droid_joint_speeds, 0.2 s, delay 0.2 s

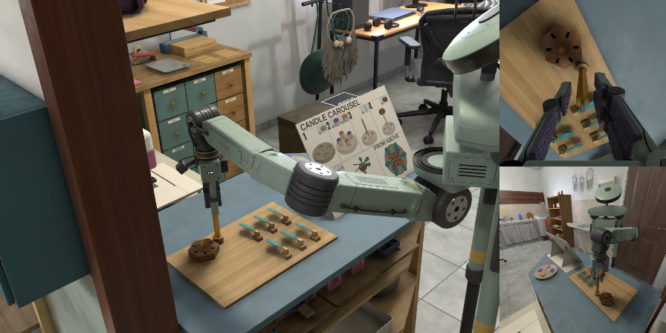R joints -46 110 86 80 71 97 -64, 794 40 132, 0 0 -100, 48 -88 0, 30. Torso joints 614. Base. Camera 271 1162 883, 31 -83 -46, -95 -31 -7

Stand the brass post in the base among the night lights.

[0.00, 0.00, 0.00, 0.00, 0.00, 0.00, 0.00, 1.00, 0.000, 0.000, 0.000, 0.00]
